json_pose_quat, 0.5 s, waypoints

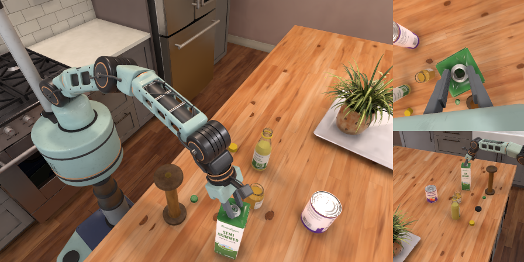R 55 -835 244, 1 -42 -91, -100 -3 0, 31. Camera -241 -965 858, 53 47 -71, 65 -76 -2
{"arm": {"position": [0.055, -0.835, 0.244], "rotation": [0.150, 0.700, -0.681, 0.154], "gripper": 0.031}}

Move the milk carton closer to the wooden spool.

{"arm": {"position": [0.055, -0.835, 0.245], "gripper": 0.000}}
